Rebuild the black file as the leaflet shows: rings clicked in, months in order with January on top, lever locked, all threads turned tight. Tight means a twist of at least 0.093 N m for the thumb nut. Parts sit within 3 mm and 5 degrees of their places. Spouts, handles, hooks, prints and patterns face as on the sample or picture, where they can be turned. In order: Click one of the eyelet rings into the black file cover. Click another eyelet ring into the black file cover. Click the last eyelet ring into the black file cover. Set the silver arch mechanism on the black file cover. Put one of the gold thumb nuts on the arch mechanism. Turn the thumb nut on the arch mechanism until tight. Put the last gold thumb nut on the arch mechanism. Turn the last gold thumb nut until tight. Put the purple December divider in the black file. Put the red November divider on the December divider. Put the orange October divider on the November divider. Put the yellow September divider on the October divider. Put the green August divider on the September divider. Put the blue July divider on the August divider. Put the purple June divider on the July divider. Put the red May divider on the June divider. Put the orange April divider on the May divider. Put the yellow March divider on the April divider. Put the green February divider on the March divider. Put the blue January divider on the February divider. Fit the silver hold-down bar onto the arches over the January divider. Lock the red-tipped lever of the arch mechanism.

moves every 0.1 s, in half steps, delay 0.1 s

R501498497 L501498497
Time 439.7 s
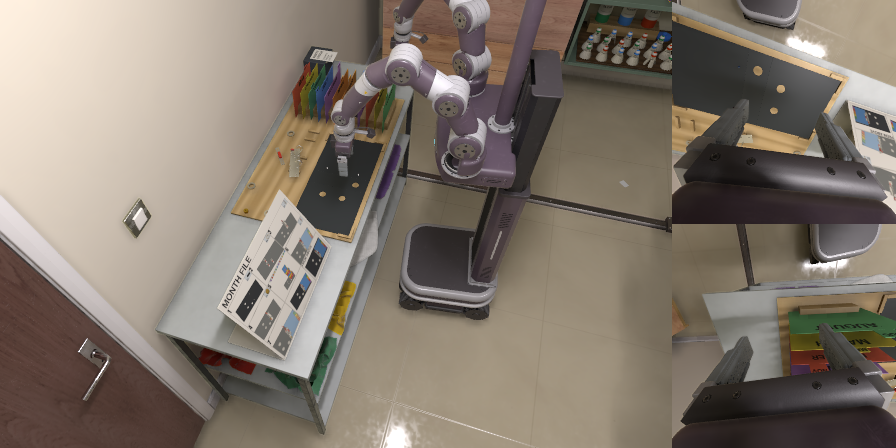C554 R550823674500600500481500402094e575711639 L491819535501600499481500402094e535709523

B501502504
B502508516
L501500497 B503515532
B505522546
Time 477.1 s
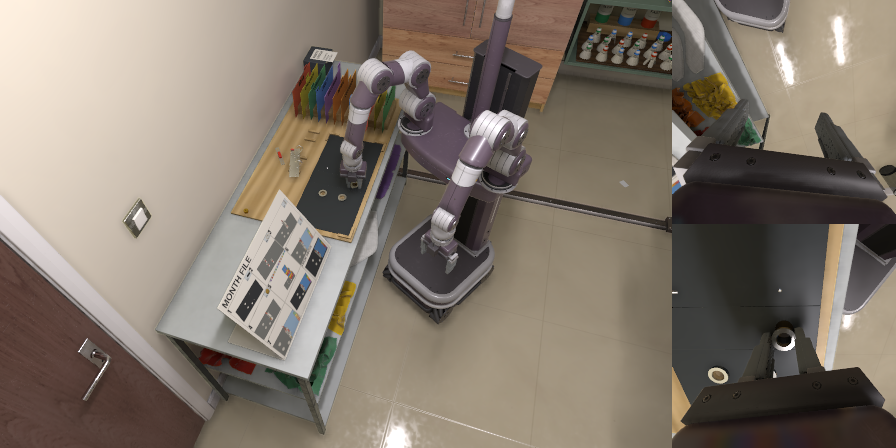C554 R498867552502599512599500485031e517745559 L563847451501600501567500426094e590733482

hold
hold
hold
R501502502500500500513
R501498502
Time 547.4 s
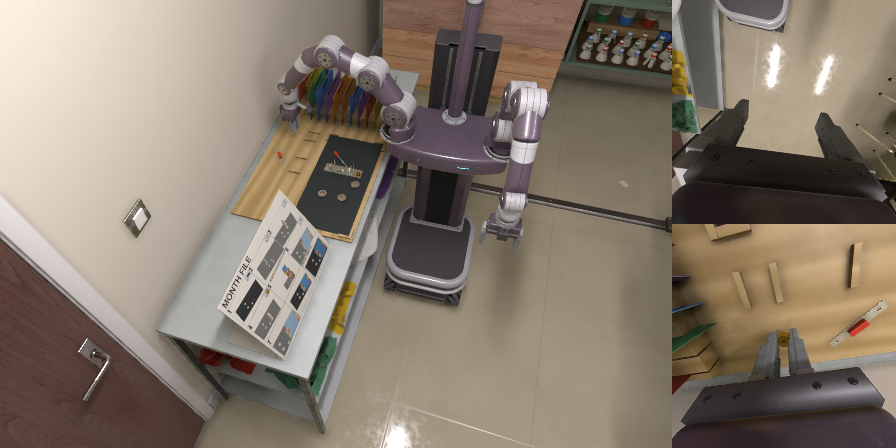C554 R438858621499600501468501405017e482750602 L615847465501600501596500471094e622735507

R567494409
R565500408
R565504408
R565508408
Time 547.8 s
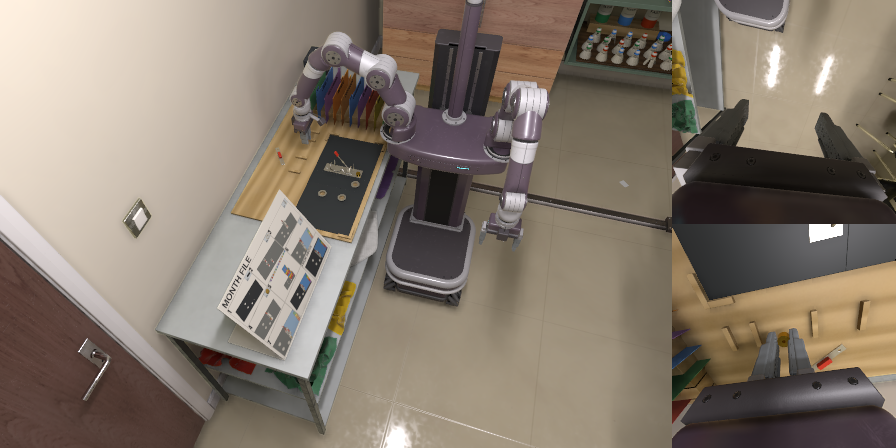C554 R451857602499600501467501405017e489742592 L615847465501600501596500471094e622735507

R565512408
R562514411
R557516422e504494457 Le499500502
R539522449
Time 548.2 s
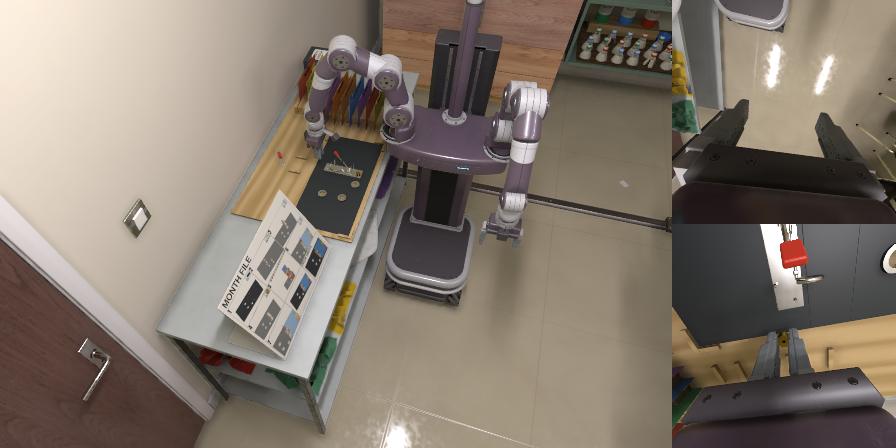C554 R464860583500600501468501405017e493738581 L615847465501600501596500471094e622735507

R520526474
R507520491
R502506499
hold
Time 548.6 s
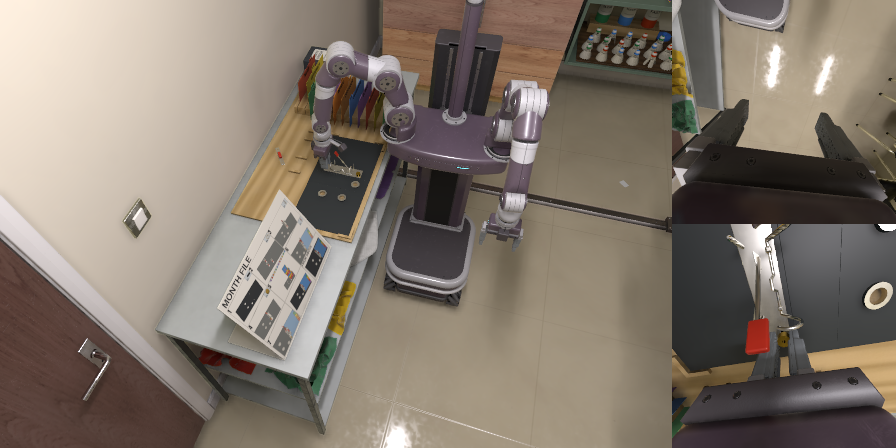C554 R469864576500600500468501405017e490740577 L614847465501600501596500471094e622735507

hold
hold
R504502501
R505506504
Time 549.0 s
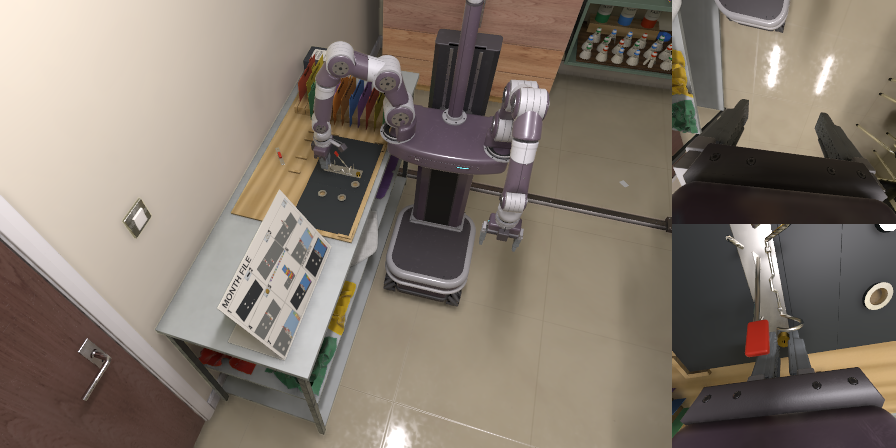C554 R469864576500600500468500405017e490740577 L615847465501600501596500471094e622735507

R505508504
R503508503
R502508501
R502506501
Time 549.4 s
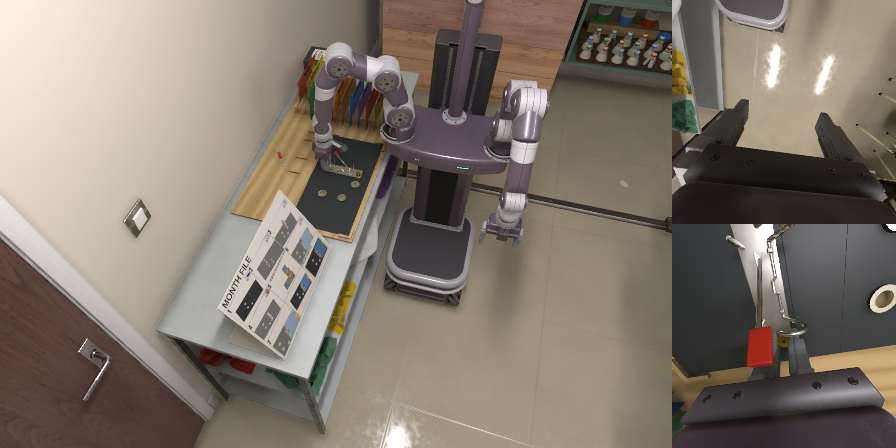C554 R470866577500600500468500405017e489742577 L615847465501600501596500471094e622735507

R502504501
R502502501
R502502501
hold
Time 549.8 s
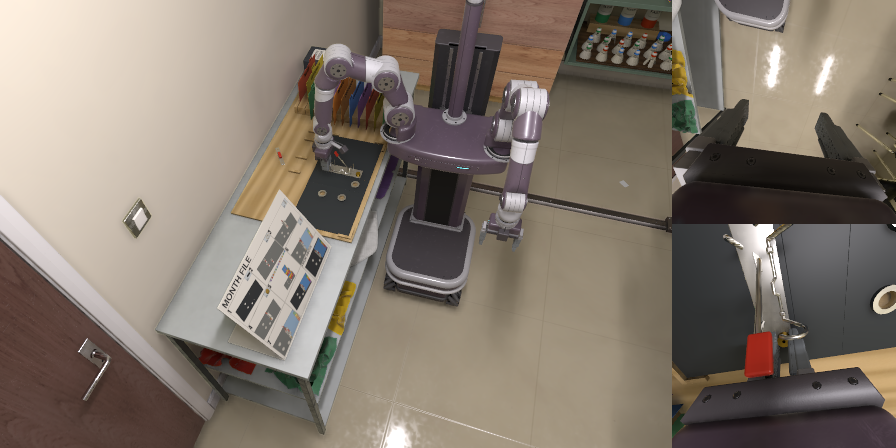C554 R470867577500600500468500405017e489742577 L615847465501600501596500471094e622735507

hold
R501502502500500500510
R501502502500500500503
R502502501
R502502501498500499500
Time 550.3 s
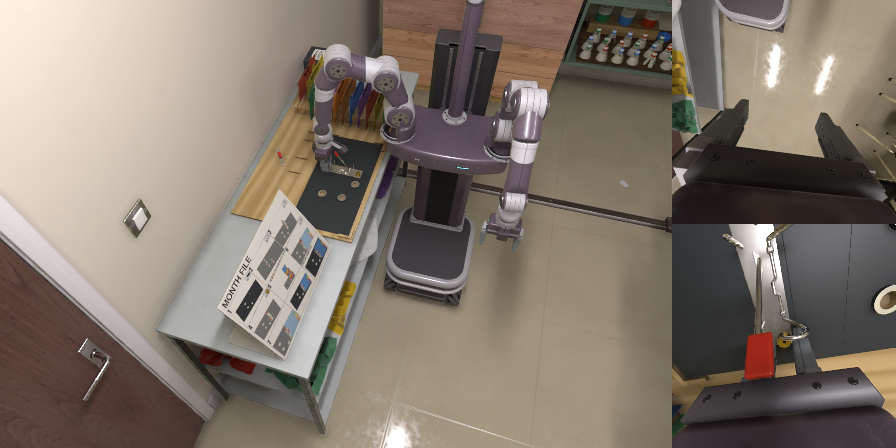C554 R470868577500600500468500405020e488743577 L615847465501600501596500471094e622735507

R506500502
R513498504
R506498508
R484498514
